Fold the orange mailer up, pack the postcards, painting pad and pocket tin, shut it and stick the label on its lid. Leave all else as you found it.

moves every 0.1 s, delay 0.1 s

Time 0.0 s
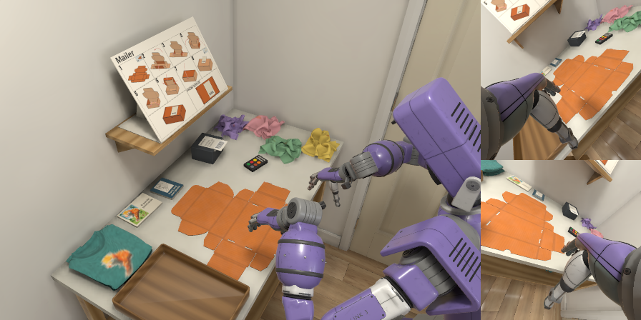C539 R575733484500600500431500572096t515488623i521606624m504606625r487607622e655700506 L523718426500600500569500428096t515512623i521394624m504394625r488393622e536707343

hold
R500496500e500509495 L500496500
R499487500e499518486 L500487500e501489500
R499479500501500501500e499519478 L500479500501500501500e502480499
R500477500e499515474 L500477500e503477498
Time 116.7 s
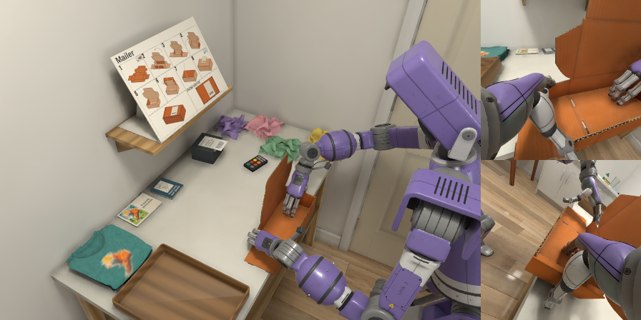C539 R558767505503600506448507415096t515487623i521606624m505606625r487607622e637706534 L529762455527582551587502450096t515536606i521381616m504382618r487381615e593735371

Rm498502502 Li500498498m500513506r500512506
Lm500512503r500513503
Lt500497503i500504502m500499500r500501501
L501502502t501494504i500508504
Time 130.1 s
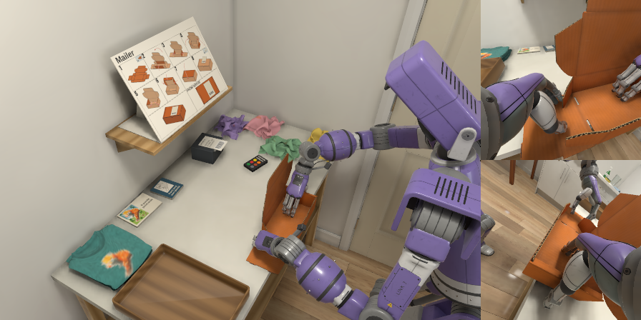C539 R558767505504600508448509415096t515488623i521606624m505605626r487607622e637706534 L529763454525586545587500451044t507481623i521423626m504422625r487422622e592735371

Li501499499
Rm500493501 Li500500501
hold
Rm499493501 Li499501501
Rm499494502
hold
Li499502500
hold
Rm500494502 Li500503500
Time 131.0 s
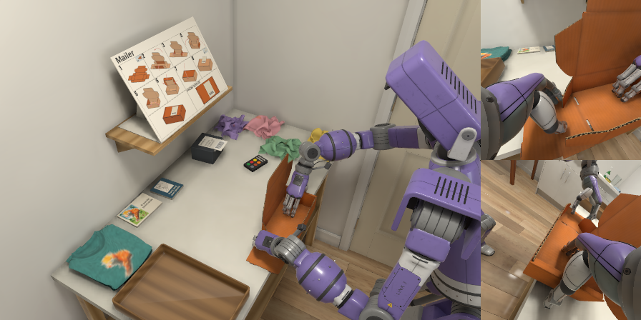C539 R558767505504600508448509415096t515488623i521606624m504605625r487607622e637706534 L529763454525586545587500451045t507481623i521422625m504422625r487422622e592735371

Rm500495502
Li501501501
Li501500501
Li501498500
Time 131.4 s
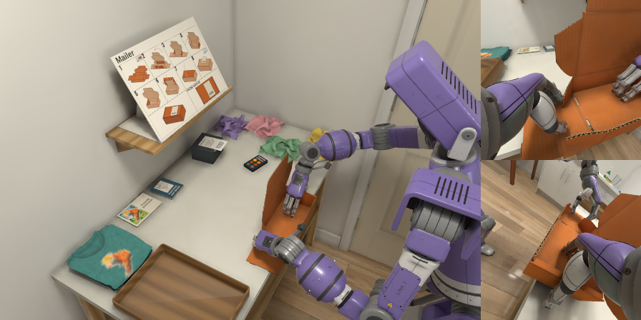C539 R558767505504600508448509415096t515488623i521606624m504605625r487607622e637706534 L529763454525586545587500451044t507481623i521424626m504422625r487422622e592735371

Li501497499
Rm499496501 Li500497499
Li499500499
Li499501500
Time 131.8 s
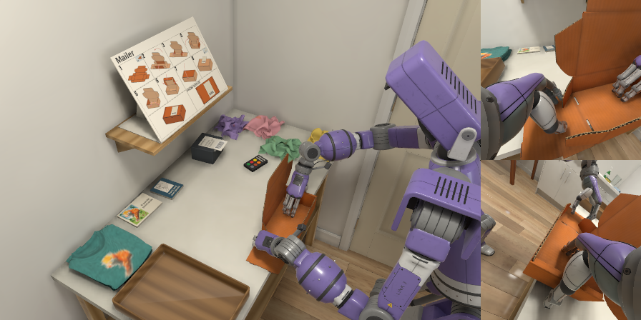C539 R558767505504600508448509415096t515488623i521606624m504606625r487607622e637706534 L529763454525586545587500451045t507481623i522421625m504422625r487422622e592735371

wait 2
Li500501500
Rm500496502 Li500502500
Li500503500
Lt503501501i500501500
L504499506499500501500t508504501i500499500m500499500r500499500
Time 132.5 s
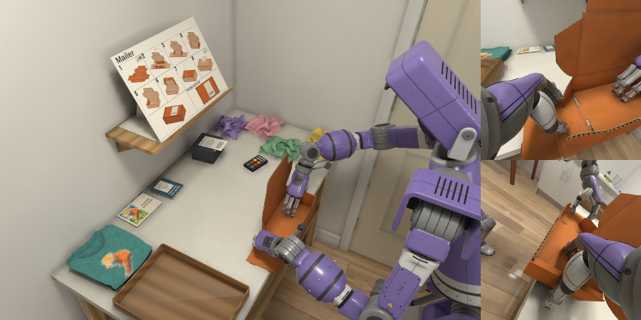C539 R558767505504600508448509415096t515488623i521606624m504606625r487607622e637706534 L529763454525586545587500451044t507481623i521423625m504422625r487422622e592735371

Rm500497502 L511498514497499502500i500498500
L516497521496499502500i500498500
Rm499497502 L517497524495499502500t501501500
L516498525495500503500
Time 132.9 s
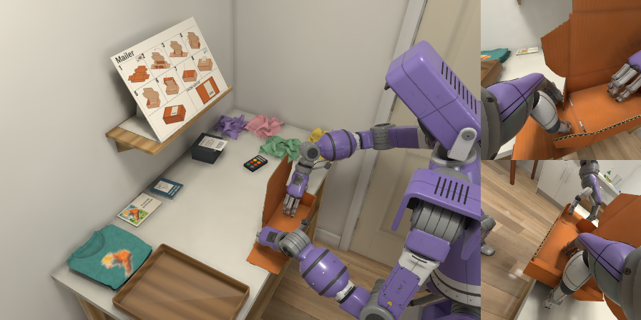C539 R558767505504600508448509415096t515488623i521606624m504606625r487607622e637706534 L532763459523588542588500452049t515485624i521421625m504421625r487421622e594736374

L514499524495500503500
L505500509
L490501485502500499500i501500500
Rm499497501 L479503467505500497500
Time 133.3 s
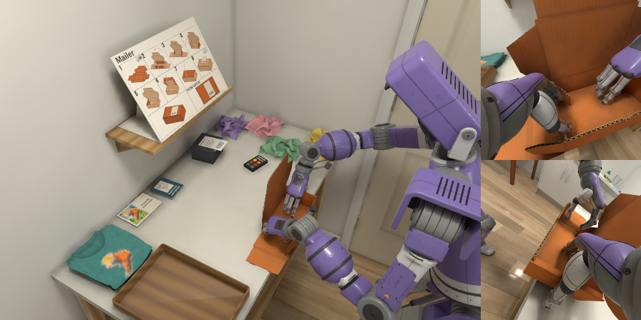C539 R558767505504600508448509415096t515488623i521606624m504606626r487607622e637706534 L538762467520591537588500452050t515485624i521421625m504421625r487421622e595738381

L476503461506500496500
L480502463505500497500
L487502465504500498500i500501500
L501502471503500499500
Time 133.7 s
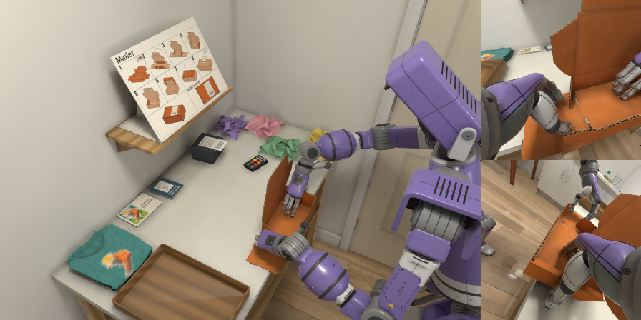C539 R558767505504600508448509415096t515488623i521606624m504606625r487607622e637706534 L529763452524587543588500452050t515485624i521421625m504421625r487421622e593734369

L517501478
Rm500498502 L524500492
L522501505
L514501516
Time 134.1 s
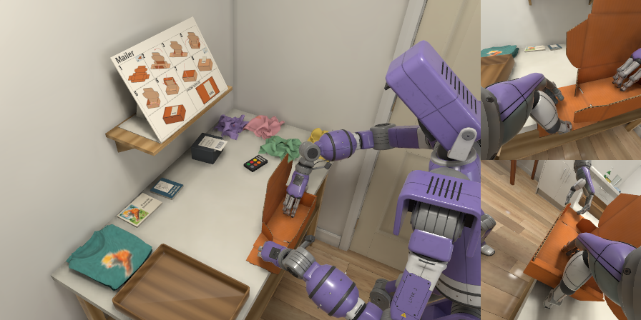C539 R558767505504600508448509415096t515488623i521606624m504606625r487607622e637706534 L534763443524586546588501453049t515485624i521421625m504421625r487421622e599732360

L506501521
L495500521
L486500519
Rm499498501 L485499519
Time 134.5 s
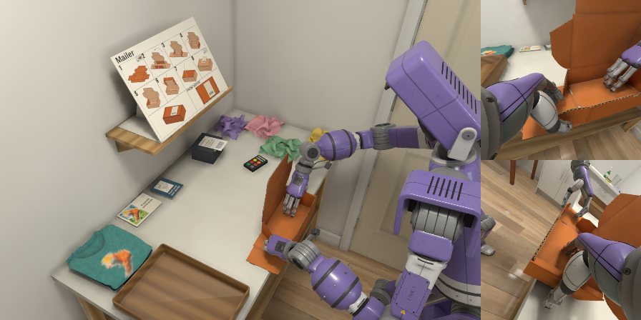C539 R558767505504600508448509415096t515488623i521606624m504606626r487607622e637705534 L537763451524586546588500452049t515485624i521421625m504421625r487421622e600735365

L490498521
L497498522498500501500
L503498521496500502500t501498500
L505499515496500502500t502498500
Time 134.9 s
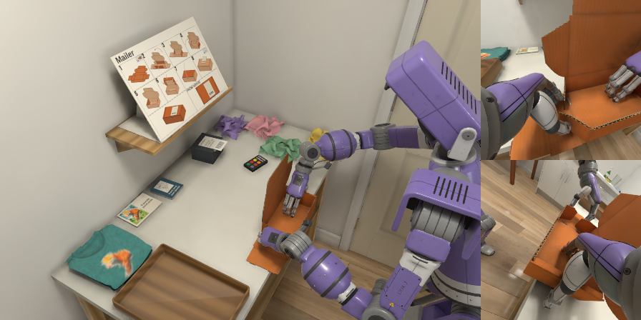C539 R558767505504600508448509415096t515488623i521606624m504606625r487607622e637706534 L533762459524586545588500452051t513487624i521422625m504421625r487421622e594736373

L503499507t503498500
L501500502i500499500
hold
Lt503500500
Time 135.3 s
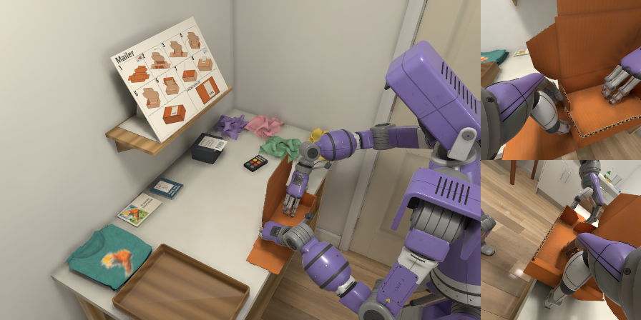C539 R558767505504600508448509415096t515488623i521606624m504606625r487607622e637706534 L534762462523588541588500452048t514485624i521422625m504421625r487421622e594737376

hold
Lt504500500
Lt503500501
L501501502499500500500t503504501i499495500m500496500r500496500
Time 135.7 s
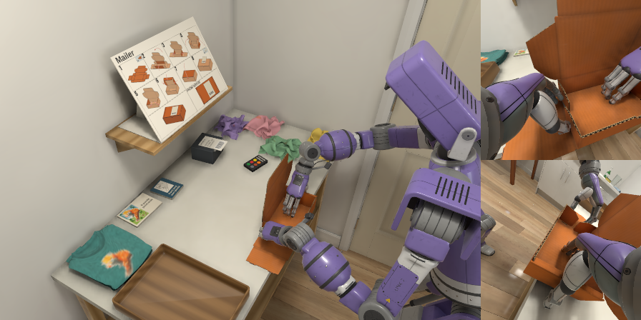C539 R558767505504600508448509415096t515488623i521606624m504606625r487607622e637706534 L534762462523588542588500452049t515485624i521421625m504421625r487421622e594737376

L503501507498500501500t503511500i499488500m500491500r500490500
L506500512497500502500t503519499i500481499m500486500r500486500
L507500515497500502500t503525498i500478498m500484500r501485499
L507500514496500502500t503523497i501483498r501489500
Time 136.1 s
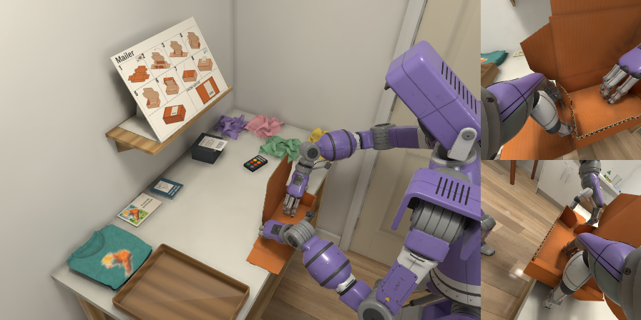C539 R558767505504600508448509415096t515488623i521606624m504606625r487607622e637706534 L535762464521589539588500452067t515493625i520411625m504412625r487411622e594737378

Rm499499501 L506500512496500502500t502519496i501485497r500494500
L506499512496500502500i502491498
Rm499500501 L506498512496500502500t503511497i502496499m501498500
L506498512496500502500t502498500i501508503m501501500
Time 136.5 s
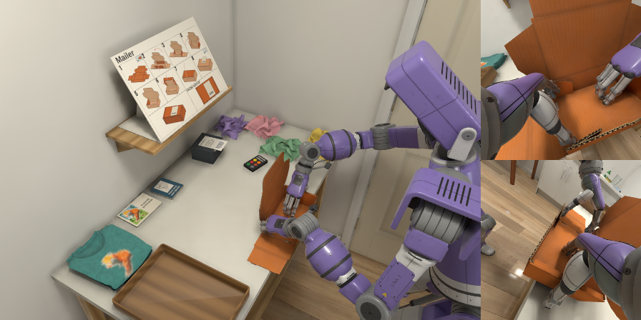C539 R558767505504600508448509415096t515488623i521606624m504604625r487607622e637705534 L538762468519592534588500453096t514510623i520395624m503402625r487400622e594738383

Rm499503501 L505499510497501502500t502482502i500517504m501506500
L504500506497501502500t503470503i500524503m501509500
Rm499503501 L501500503t501478504i500513501m501504500
Rm499504501 L500501503t500494501i500500499m501498500
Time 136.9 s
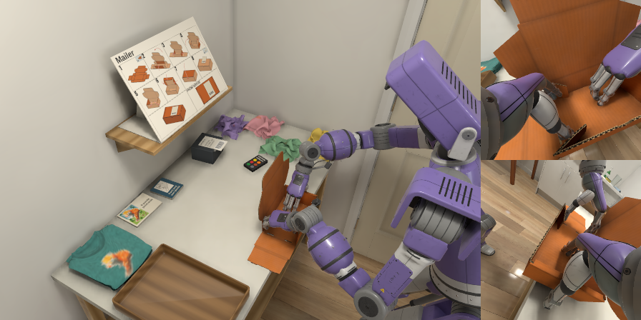C539 R558767505504600508448509415096t515487623i521606624m504604625r487607622e637705534 L540762472516594530588500452068t515493626i520412628m504409626r487400622e594739386

L500501503499500500500t500507500i500491499m500494500
Lt500512499i500491499m500494500
Rt500501500m499505500 L500500502499500501500t500513499i500493499m500495500
L500500502t500511498i500495499m500495499
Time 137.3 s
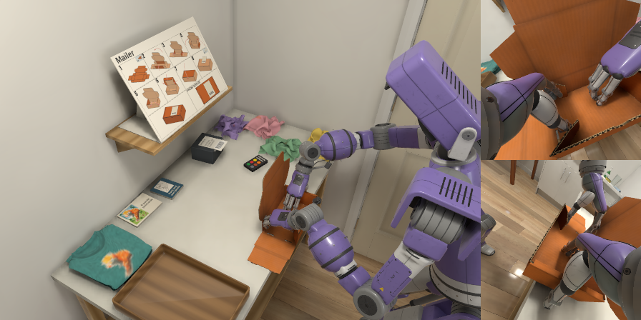C539 R558767505504600508448509415096t515487623i521606624m504604626r487607622e637705534 L540762473516595529588500452067t515489627i521409627m504407626r487400622e594739388

Rt500502500m498506500 L500500502t500509498i500496499
Rt500503500 L500500501499500500500t500507499
Rt501504501m498506500 Li500498500m501497500
Rt500500501m498507500 Lt500504499
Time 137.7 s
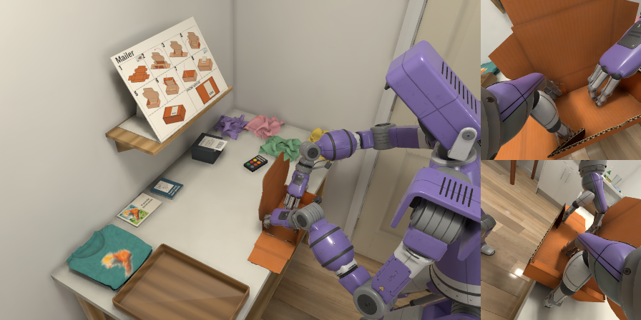C539 R558767505504600508448509415096t515490623i521606624m504604625r487607622e637705534 L540762473515595528588500453082t515500625i521403626m503404625r487400622e595739388

L499501501
Rt500499500m498507500 Lt500503499
Rt500499500m499507500
Rm499507500 L498495499t501498501i500511500m500509500r500515500
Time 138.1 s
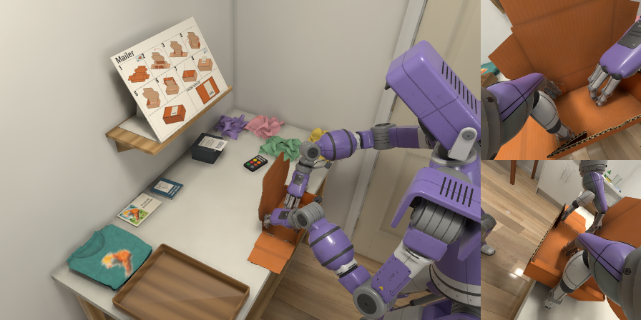C539 R558767505504600508448509415096t515489623i521606624m504605626r487607622e637705534 L540762473514595527588500453085t514502625i521402626m504404625r487400622e595739388

Rm499508500 L494477493501501499500t501486502i500517500m500512500
Rm498508499 L488462485502501498500t501474501i500521499m500514499
L483462475503501498500t501470498i500517498m500510498
Rt501502500 L480473467t502475495i500515497m500510498
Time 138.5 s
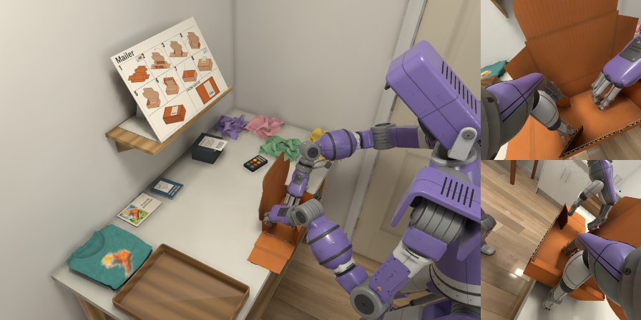C539 R558767506504600508448509415096t515487623i521606624m504606626r487607622e637705534 L538753470516594529588500452056t515489627i521419626m504416625r487415622e591738387

Rm498508499 L477485459498500501500t500507498i500494500m500500501r500504500
L480496460495500503500i500491501m500498502r500505500
L489501475496501502500t499520501i500486501m500492501r500499500
hold
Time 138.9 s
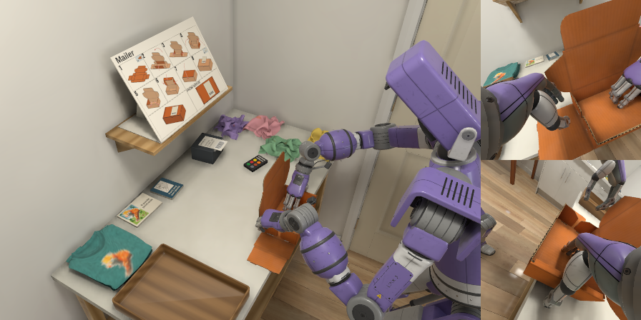C539 R558767505504600508448509415096t516489623i521606624m504607625r487607622e637705534 L530745455514595527588501452043t516480624i521423625m504421625r487418622e586734378

Rt499499501m499507500 L499501500
hold
R499500500500500500500m499506500 Lt500501500
hold
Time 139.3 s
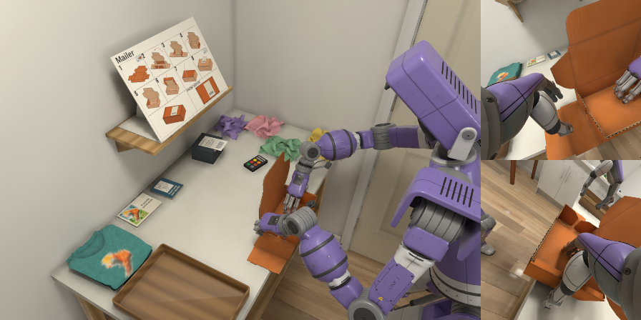C539 R558767505504600508448509415096t515488623i521606624m504607625r487607622e637705534 L529746453514596526587500451060t515490624i521416625m504415625r487415622e585734376

Rm500502500
Rm501496500
Rm501494500
L501501497
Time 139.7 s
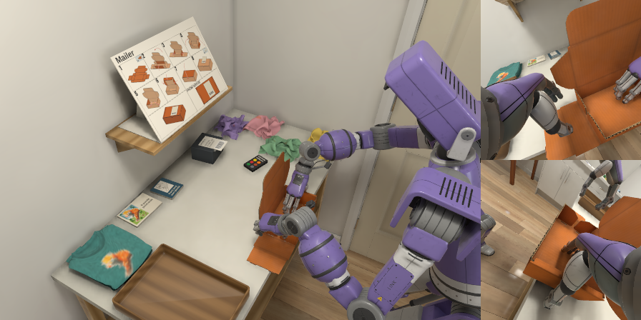C539 R558767505504600508448508415096t515488623i521606624m503612625r487607622e638706534 L529746453514596526587500451060t515491624i521416625m504415625r487415622e585734376

R499501499 L504505484498502503500
R499500498 L510509469496505506500
L520515461496508507500
L529519462496511508500
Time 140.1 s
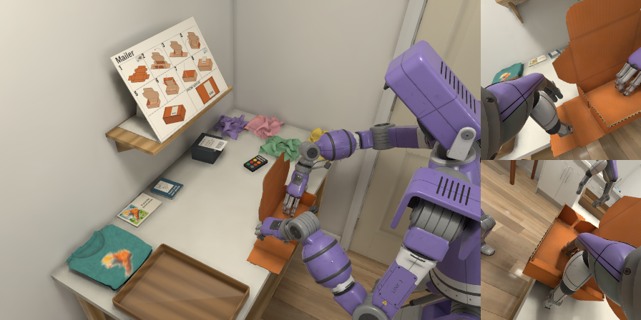C539 R558767505504600508448509415096t515488623i521606624m504606625r487607622e637705534 L531748446511597523586503448061t515491624i521416625m504415625r487415622e589733369

L534522464496512508500
L535522465496511508500
L535522465496511508500
L534522465497512508500
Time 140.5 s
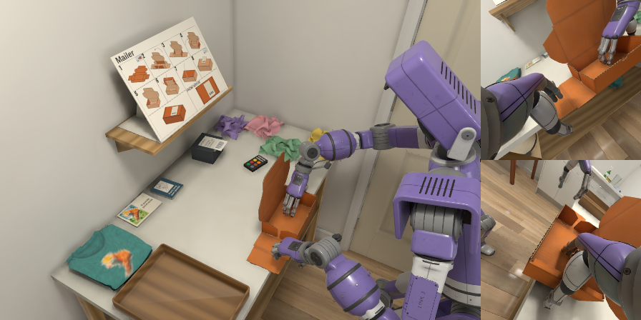C539 R558767505504600508448509415096t515488623i521606624m504607625r487607622e637705534 L544756430502599516576509435061t515491624i521416625m504415625r487415622e606727349

L535523464496512508500
L532520467496511507500
L521513479498507504500
hold
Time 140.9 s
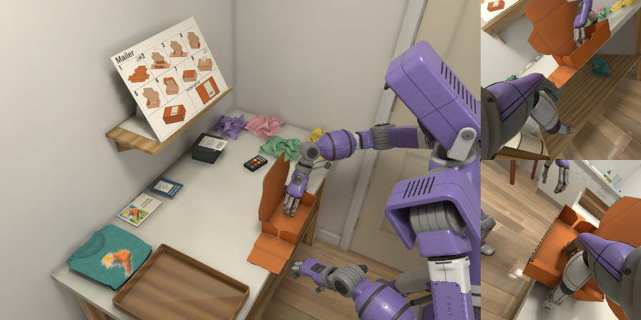C539 R558767505504600508448509415096t515488623i521606624m504607625r487607622e637705534 L558765416492599512562514423061t515491624i521416625m504415625r487415622e622712333

L500501499500500500500
hold
hold
hold
Lt504498501i500497500
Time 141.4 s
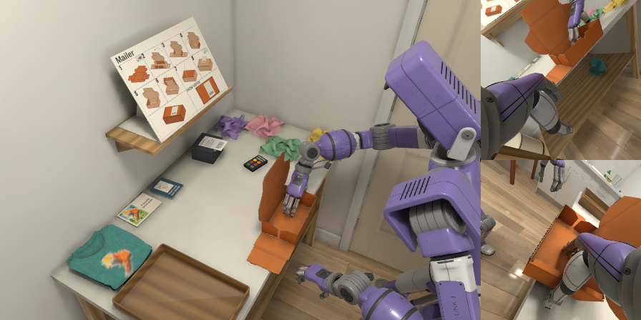C539 R558767505504600508448509415096t515488623i521606624m504607625r487607622e637705534 L559766414491599512560514421061t515491624i521416625m504415625r487415622e623710331

Lt530482499i501484498m500489502r500496500
Lt551458486i503463490m500464498r499483500
Lt548437468i505454480m500451490r497457489
Lt517430456i505461475m501453481r496452481
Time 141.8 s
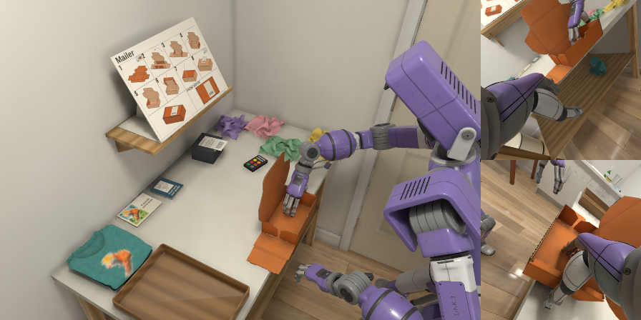C539 R558767505504600508448509415096t515488623i521606624m504607625r487607622e637705534 L559766414491599511560514421060t559463618i523387620m504390626r487402622e623710331

Lt488445463m501468480r496464478
Lt484471480m501486489
Li500497497m500493493r499493493
Lt494497499
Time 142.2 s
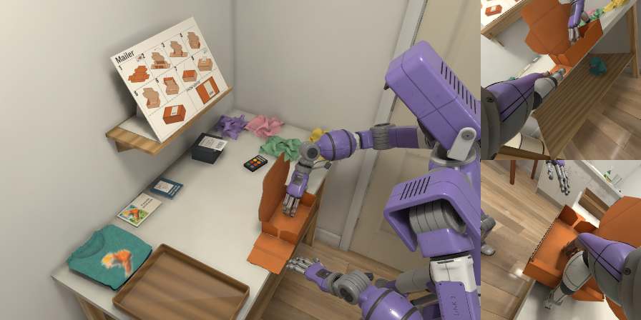C539 R558767505504600508448509415096t515488623i521606624m504607625r487607622e637705534 L559766414492599512560514421030t560399575i527358598m505350605r482358600e623710331

Lt496498500
hold
Lt499499499
hold
R500503500
R500505500
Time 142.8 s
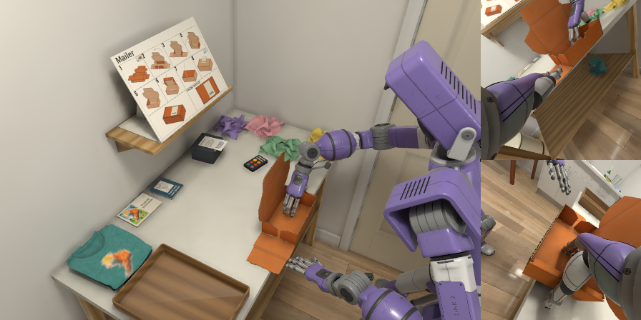C539 R558767505504600508448509415096t515488623i521606624m504607625r487607622e637705534 L559766414492599512560514421030t555396574i527356597m504347602r482356598e623710331

R500506500
L500501500
R501505500
R501505500m499501501
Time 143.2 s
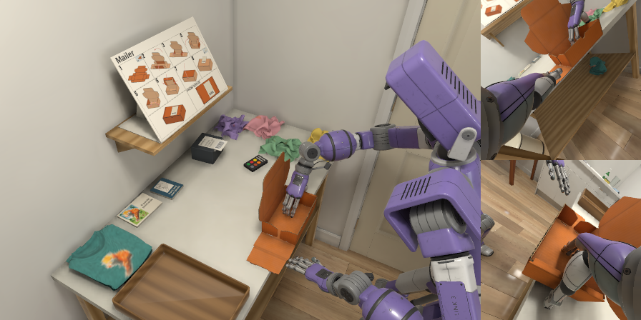C539 R558767505503600507448507415096t515488623i521606624m505606625r487607622e637706534 L560766414491599511560514421029t555396574i527356597m504347602r482356598e623710331

Rt501500500
hold
L500510501
Rt500501500 L500522501e504509508
Rm499502501 L499529501
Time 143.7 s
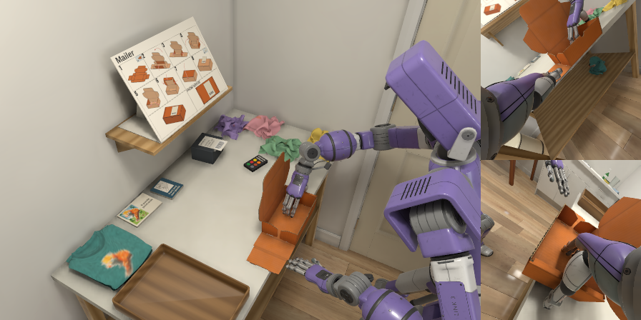C539 R558767505503600507448507415096t516487622i521606624m504605625r487607622e637706534 L560769414492599511560514421029t555396574i527356597m504347602r482356598e624710332

Rt500502500 L500530502500499500500
Rt500502500 L499529503500498500500
Rt500503501 L497525504500497500500
L489517507
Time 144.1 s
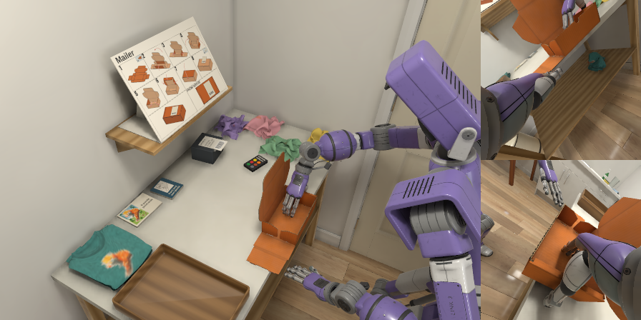C539 R558767505503600506448507415096t516490623i521606624m504605626r487607622e638706534 L560781415491599511562514423029t555396574i527356597m504347602r482356598e625715336

Rm499503501 L481507511
Rm499503500 L477497512i500500499
L478491510
Rt500501500m499503500 L484483506500502500500r500499499
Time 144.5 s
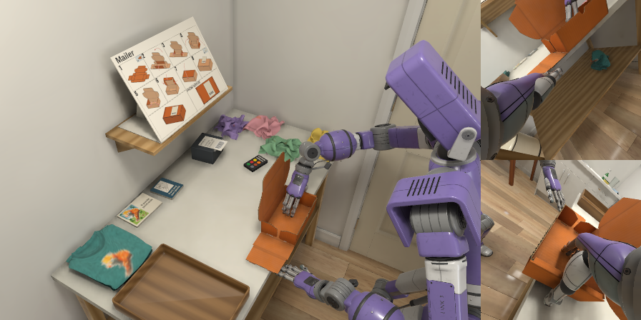C539 R557767505503600506448507415096t515491623i521606624m504607626r487607622e638706534 L552783419491599511563514423029t555396574i527357597m504347602r482356598e620721341

R501505500502500498500 L490476501499504500500
Rt500497500m500501500 L490476498499509500500m500499498
Rt500496500 L487479496498514499500i500501501m499498497
L483481497498518498500
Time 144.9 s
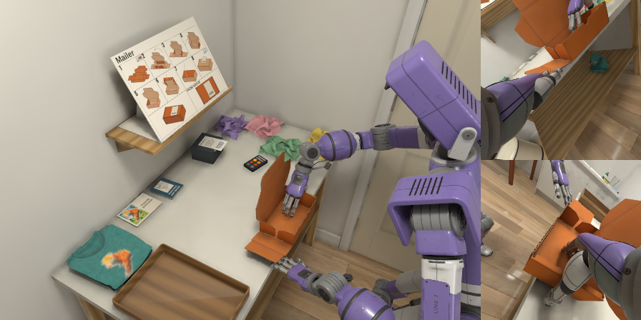C539 R557767505503600507447507415096t515490623i521606624m502608625r487607622e637706534 L547774419493599510555513418029t555396574i527357597m505348603r482355597e611718338

R502505499t500499500m501499501 L483482499498519498500i500499500e447467488
Rm502498501 L482483501498519499500i500500501e452469494
Rt499500500 L483483502498519499500i500499498
Rm503497501 L482483503498518499500i500499498
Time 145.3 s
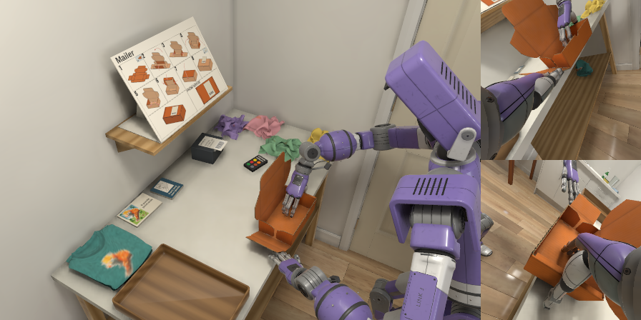C539 R557767505503600507447507415096t515487623i521606624m502609625r487607622e638706534 L541767419497600508531508405028t555396574i527359600m504347602r482355597e590704332

L482483503498518499500i500497497m500500501
Rm503496502 L483483507498518499500
L484483513498518500500i499496496
Rt500501500m504495502 L485484516497518500500
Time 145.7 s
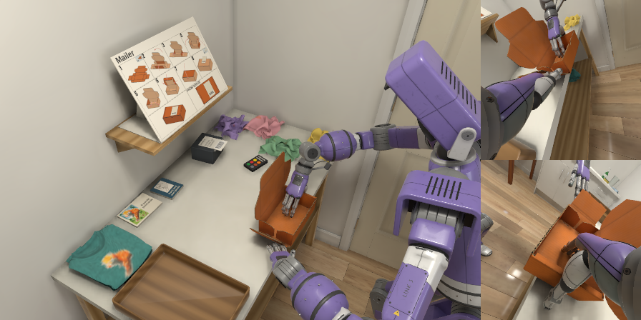C539 R557767505503600507447507416096t515487623i521606624m503609625r487607622e638706534 L533760421499600504504504400029t555396574i527358599m504346602r482355597e576698335

L485484517497518500500i500497496
Rm504495501 L487485519498518500500i501497496
Rm503495501 L489487521499517500500i501498497
Rm502495501 L492489525499516500500i501497496m500499499
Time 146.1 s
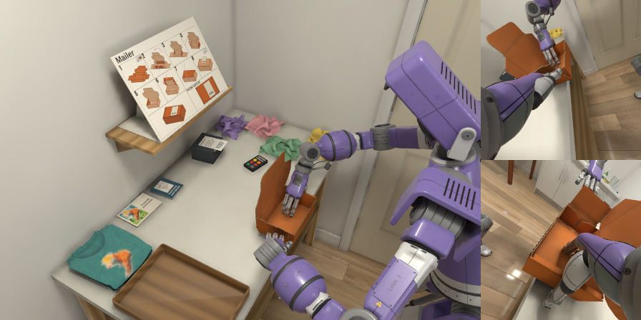C539 R557767505503600507447507416096t515488623i521606624m505607625r487607622e638706534 L528754428500600501478500402029t555396574i527357598m504347603r482355597e567703346

L495490529500515500500i500497496m500497496
L501492529500511500500i499496494m500495494
Rm501500501 L505494527501507499500m500495493
Rt500503501m500501501 L502500508501501499500i499495493m501494491
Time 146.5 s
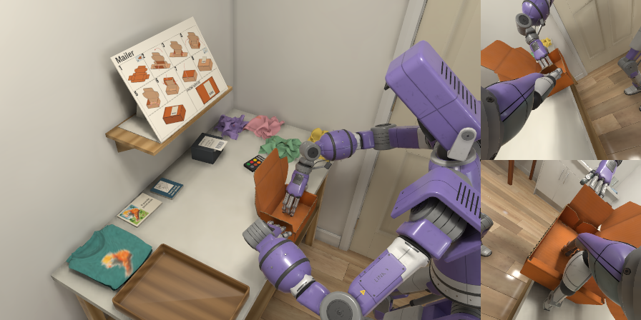C539 R558767505502600506447507415096t515486622i521606624m506603626r487607622e638706534 L527750438500600500459500409028t555396574i527357598m504349606r482355597e559707359

Rt500503501m499502500 L494507482500496500500i500498497m501497494
Rt500503501m499503500 L490511467500494500500i501499498m500497494
Rt500503501 L489511464500494500500m500497494
Rt500503501m499504501 L486508463500495500500i500499498m500499497
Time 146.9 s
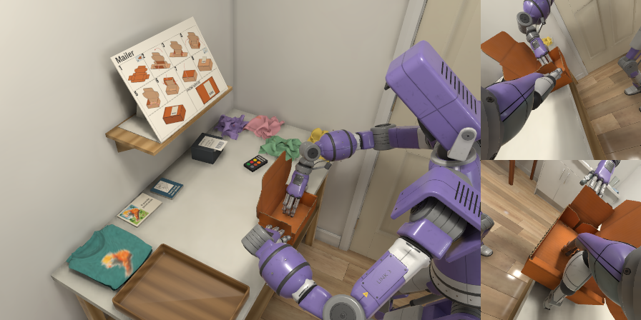C539 R558767505503600507447507415096t515487622i521606624m505603625r487607622e638706534 L524753431500600500464500407028t555396574i526358599m504348604r482355597e561706357

Rt501504501m499504500 L485504463500496500500i500498497
Rm498505500 L482498462m500499498
Rt501504500 L480492461m500499499
Rm498505500 L485492473
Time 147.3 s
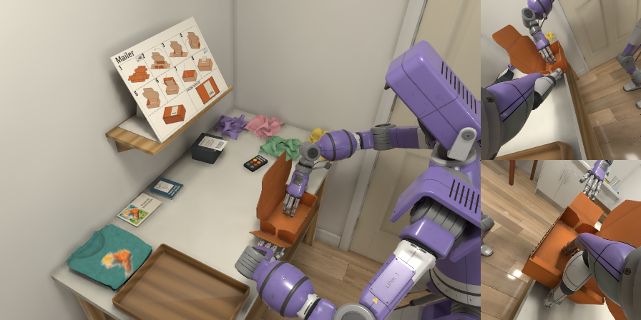C539 R558767505503600507448507415096t515490623i521606624m505605625r487607622e638706534 L518753415500600500468500405027t555396574i526359600m504350606r482355597e564702349

L493497488
Rt500501501m499504500 Lm500498497
Lm500499498
Lm500499499
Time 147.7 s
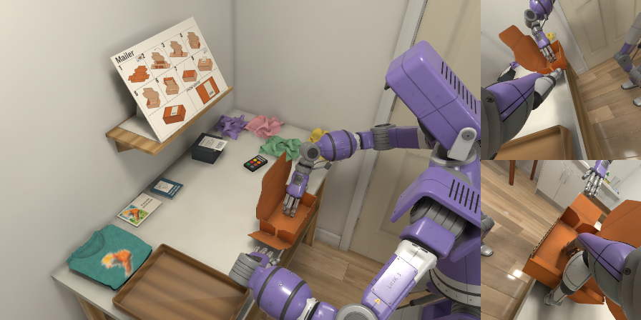C539 R558767505503600507448507415096t515492623i521606624m504607625r487607622e638706534 L515752410500600500468500405027t555396574i526359600m504349605r482355597e563699347

Lm500499499
hold
Rt500500499 L499501501m500499498
hold
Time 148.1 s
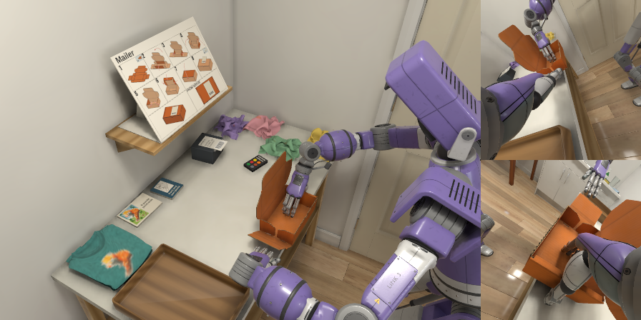C539 R558767505503600507448507415096t515492624i521606624m504607625r487607622e638706534 L515752410500600500468500405028t555396574i526359600m504348605r482355597e563699347

Lm500499499
Rt501500501 Lm500499499
Rm499503500
Lm500499498
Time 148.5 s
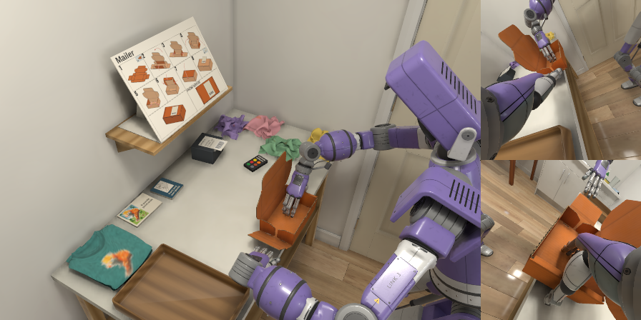C539 R558767505503600507448507415096t516491623i521606624m504607625r487607622e638706534 L515752410500600500468500405027t555396574i526359600m504349605r482355597e563699347

Lt509506503i500501501m500501500
Rt500501499 Lt522530519i498512512m500508507r501505505
Lt516559537i496525519m500524516r503515513
Lt484583545i496527518m500534517r504523517
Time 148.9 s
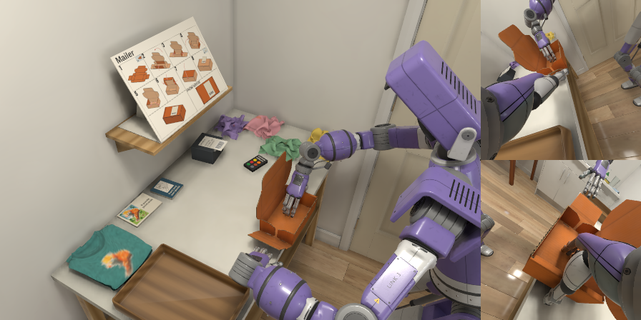C539 R558767505503600507448507415096t516492623i521606624m504607625r487607622e638706534 L515752410500600500468500405037t572413585i525368609m504354610r483358601e563699347

Rt499501501m500502501 Lt446585532i497520511m500530512r503523515
Lt449558513m499517505r502522511
Lt466530500m500510502
Rt500501500 Lt486512497r501509503
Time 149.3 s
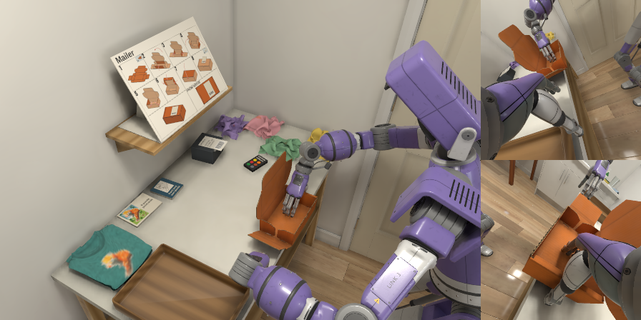C539 R558767505503600507448507415096t515492624i521606624m504607626r487607622e638706534 L515752410500600500468500405096t526505625i521395624m504389625r487388620e563699347

Rm499502500 Lt493504499m500503500r501503501
Rt500499500 Lt496502499
Rt500499500
Lt499495501i500501500m500501499r500501500
